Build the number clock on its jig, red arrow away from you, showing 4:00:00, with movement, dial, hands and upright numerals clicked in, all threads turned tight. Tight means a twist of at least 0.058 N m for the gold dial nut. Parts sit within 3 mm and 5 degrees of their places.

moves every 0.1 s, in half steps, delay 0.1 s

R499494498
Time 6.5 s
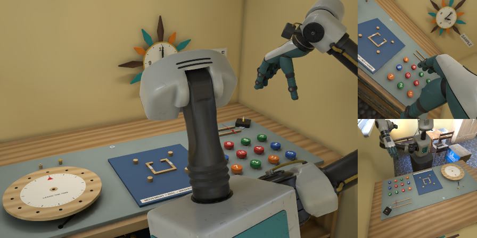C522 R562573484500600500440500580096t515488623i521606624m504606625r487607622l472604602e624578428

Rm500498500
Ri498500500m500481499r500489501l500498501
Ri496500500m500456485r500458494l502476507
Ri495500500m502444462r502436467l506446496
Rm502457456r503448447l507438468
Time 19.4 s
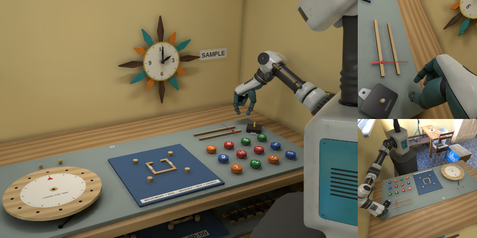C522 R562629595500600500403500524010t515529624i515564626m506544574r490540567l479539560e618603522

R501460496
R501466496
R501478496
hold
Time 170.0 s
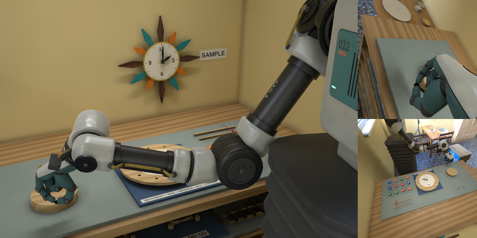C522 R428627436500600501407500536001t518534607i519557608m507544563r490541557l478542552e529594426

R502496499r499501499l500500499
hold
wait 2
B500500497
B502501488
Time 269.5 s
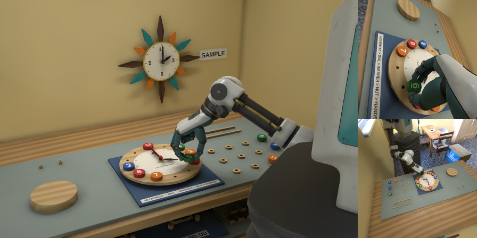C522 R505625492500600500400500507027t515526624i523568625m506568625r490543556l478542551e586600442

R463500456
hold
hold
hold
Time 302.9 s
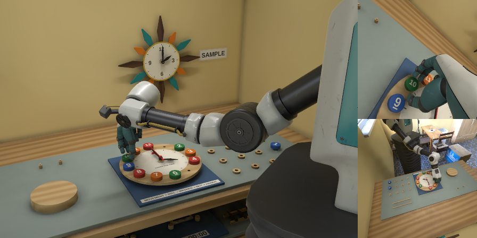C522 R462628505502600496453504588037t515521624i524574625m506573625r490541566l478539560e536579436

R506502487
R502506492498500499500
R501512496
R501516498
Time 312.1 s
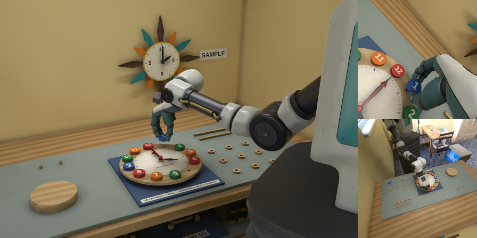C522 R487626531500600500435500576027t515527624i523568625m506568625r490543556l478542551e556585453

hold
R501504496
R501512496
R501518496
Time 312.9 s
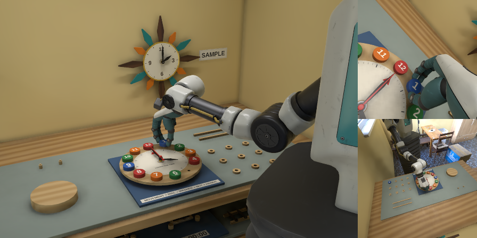C522 R488631531500600500435500576027t515527624i523568625m506568625r490543556l478542551e557586453

R501504498
R501502498
hold
hold
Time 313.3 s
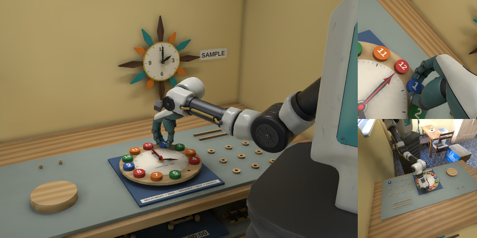C522 R488632531499600500435500576027t515526624i523568625m506568625r490543556l478542551e557586453

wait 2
Rt500505499i500497500m500497499
Rt499500500i500499500m500499500
Rt500498500i500502500m500502500
Rt500496500i500505500m500504500
Rm500504500
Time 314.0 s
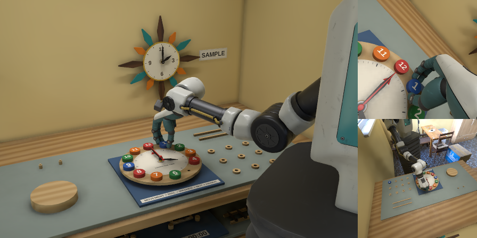C522 R488632531499600500435500576030t515524624i524569625m506570625r490543556l478542551e557586453

Rt500497500i500502500
Rr500498503l500499501
Rr500498506l501498505
R501494496t500499500i500501500r500499505l500498504
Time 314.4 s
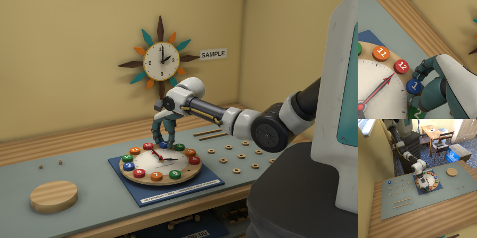C522 R488632531499600500435500576036t515521624i524573625m506573625r490541557l478541551e557586453

R501490496r500500503l501498506
R501482496r500500502
R501476498r500500502l501499504
R501478498r500500502
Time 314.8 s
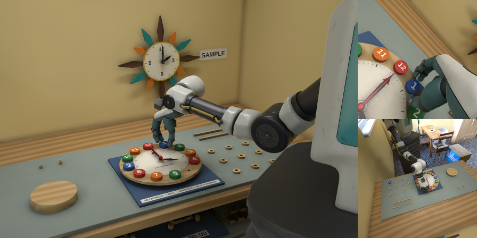C522 R488630531499600500435500576038t515521624i524574625m506573625r490541562l479539558e557586453

Rr500500502
Rr500500502
Rr500500502
hold
R502494494
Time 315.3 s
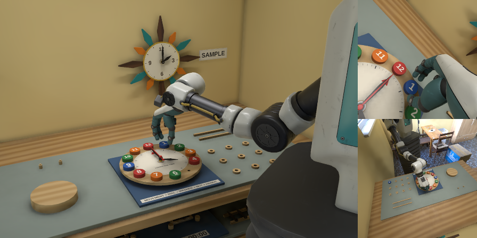C522 R488628531499600500435500576038t515521624i524574625m506573625r490541565l479539559e557586453

R511496482
R521498471
R523498471
R516496480
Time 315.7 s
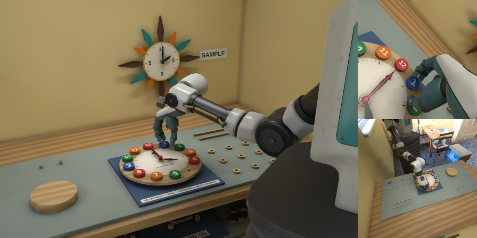C522 R490628527499600500435500576038t515521624i524574625m506573625r490541566l479539559e559589451

R508500488
R504506495
hold
hold
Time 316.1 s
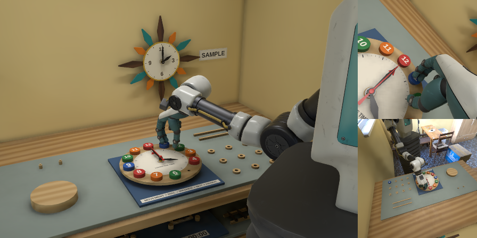C522 R492629526499600500435500576037t515521624i524573625m506573625r490541566l479539559e562591449

R499498496500506500500
R499498496500512500500m500501500
hold
R499498496
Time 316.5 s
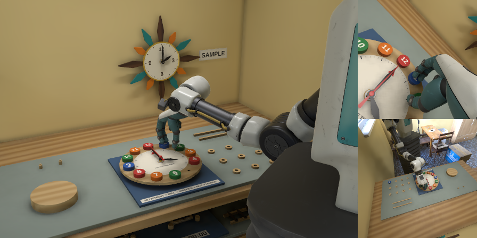C522 R491629526499600500439500579038t515521624i524573625m506573625r490541566l479539559e561591449

R499506496
R501516496
R501520496
R503524497
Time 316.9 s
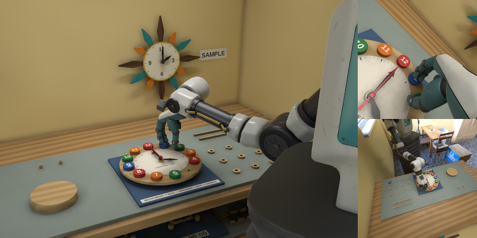C522 R491630526498600501439499580037t515521624i524572625m506572625r490541566l479539559e561591448

Rm500502501
R504520495
R504500495
R502480494i500503501m500503502
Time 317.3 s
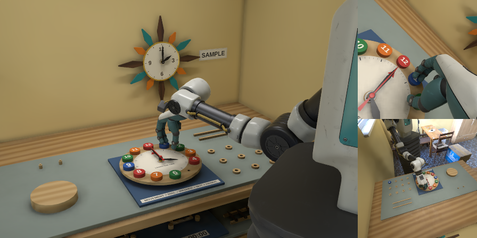C522 R491630526498600501439497580036t515521624i524572625m506572624r490541566l479539559e561591448

R501476496
Ri500500501
R501490496i500499500m500499499
hold
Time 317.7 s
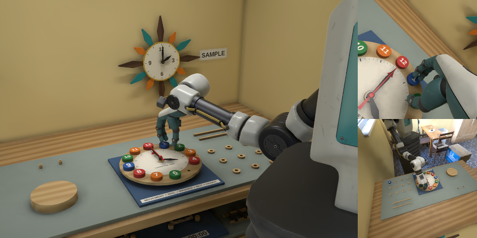C522 R491628526499600500439500580039t515521624i524574626m506575626r490541566l479539559e561591449

hold
hold
R532494499500482500500t500496500i500504500m500503500
R567492498500462500500
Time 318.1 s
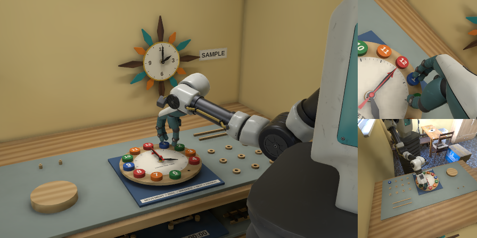C522 R491627525499600500439500579038t515521624i524573626m506574625r490541566l479539559e561591449

R600492499500444500500i500503500
R611494498500434500500
R616494495500430500500
R614496495499430502500
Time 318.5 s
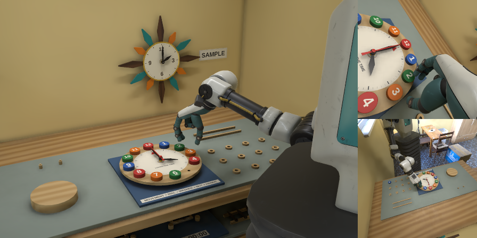C522 R511627526500600500414500551045t515517624i524577626m506577625r490541566l479539559e582593456

R614496495499430502500
R616496495500430500500
R614494495498430499500
R613496497498432499500
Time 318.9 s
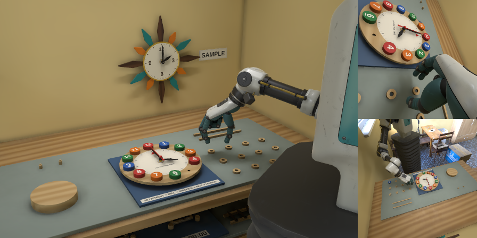C522 R533627525500600501400500506045t515517624i524577626m506577625r490541566l479539559e610583467

R613496497498432501500
R615496497498430501500
R615494497499430502500
R613494497500430500500
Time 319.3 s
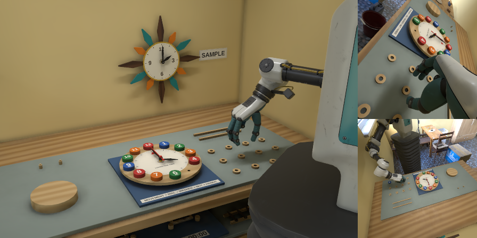C522 R555627525500600500408500460045t515517624i524577626m506577625r490541566l479539559e625567475

R615494497500430500500
R613496497498432499500
R613500497498432499500
R605508496498438499500
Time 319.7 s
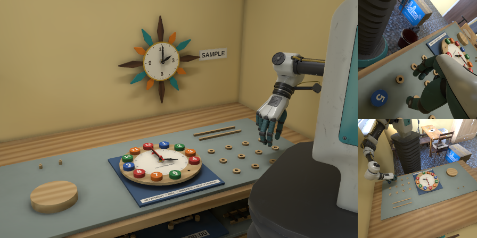C522 R577627525499600500436499423045t515517624i524577626m506577625r490541566l479539559e628559478

R576526496500454500500
R541542495501474498500
R514536494
hold
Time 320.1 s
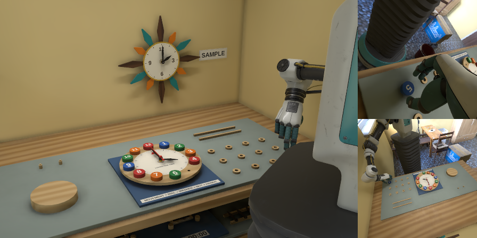C522 R590633525499600500459499409045t515517624i524577626m506577625r490541566l479539559e626562478

hold
hold
hold
hold
R500514500t500512500i500487500m500488500
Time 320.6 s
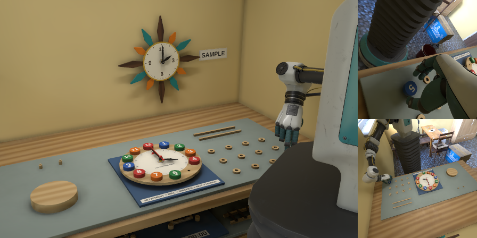C522 R591634525499600500459500409045t515517624i524577626m506577625r490541566l479539559e624564478

R499528502
R498526499t500502500i500497500m500498500
Rt501506499i500498499m500498499r500500499l500501499
R501498496501500498500t501510498i499496498m500497498r500500497l500500498
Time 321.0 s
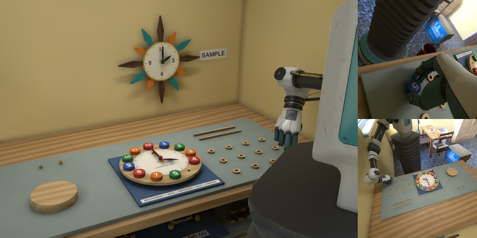C522 R590638525499600500459500409031t514524625i524569626m506569626r490541566l479539559e620567477

Rt501511498i499494499m500495499l501500497
Rt501510498i499494499m500495499r500500497l501500497
Rt501511498r500500497
R499490498t501511497i499493498m500494498l501501498
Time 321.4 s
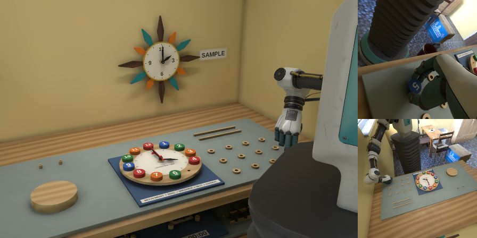C522 R591638525500600500459500409027t515526624i524568626m506568625r490541562l479539556e620567477

R499480498r500500497l500501498
R497454497
R488432492500502500500r500501497l500500498
R456434479500506500500
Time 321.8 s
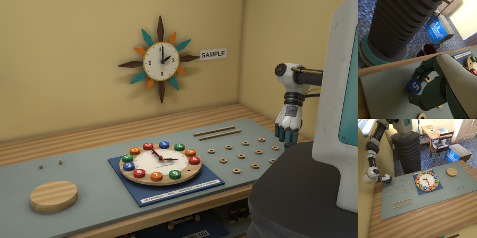C522 R590633525500600500459500409027t515526624i524568625m506568625r490541559l479540554e623565477

R423454464500510500500m500495499r500501498l500501498
R398476455500512500500
R390488454500514500500
R388496454500514500500r500501499l500501499
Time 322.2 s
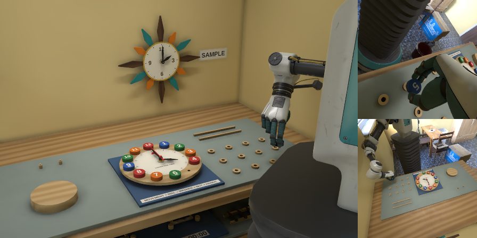C522 R575625519501600500453500412027t515526624i524568625m506568625r490542557l478541552e627561478

R390498454499514502500
R390498454499514502500
R390498454500514500500
R390496454500514500500
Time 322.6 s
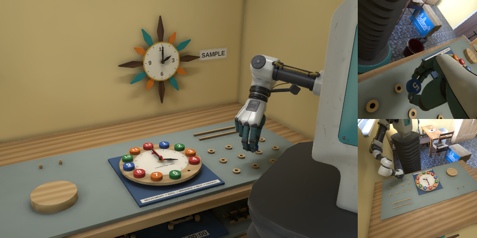C522 R553626510500600500445500417027t515526624i524568625m506568625r490542556l478542551e618572475

R390496454500512500500
R390496454500512500500
R389498452500514500500
R391498453502514501500
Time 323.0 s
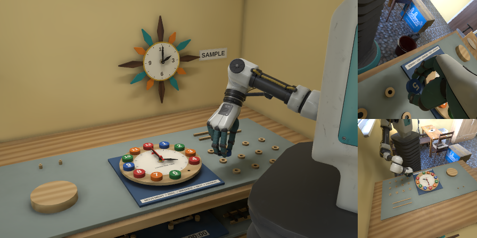C522 R532625501501600499438500422027t515526624i524568625m506568625r490542556l478542551e602584469

R393498453502514501500
R402498458502512501500
R419498465500510500500
R450498478
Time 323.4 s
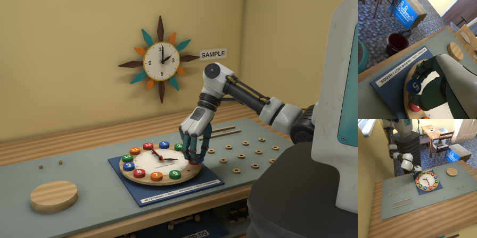C522 R511626493501600500431500428027t515526624i524568625m506568625r490542556l478542551e583591460

hold
hold
R502496499
hold
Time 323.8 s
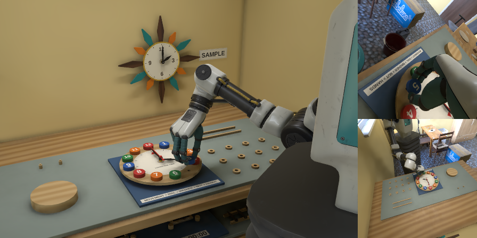C522 R507626491501600499430500429027t515526624i524568625m506568625r490542556l478542551e576591457

R499502498502496501500
R499512498501490502500
R501520496499490502500
R501522496
